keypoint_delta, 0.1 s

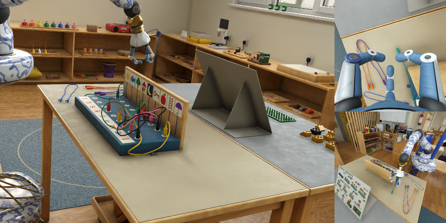R -62 327 1742, 31 93 20, -23 28 -93, 26, tips 0 -21 133, 18 11 132, -18 11 133. Base. Camera 1244, 4 30 95, 99 -12 0

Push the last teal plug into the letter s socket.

R505540499505499497480504498i500500500m499500500
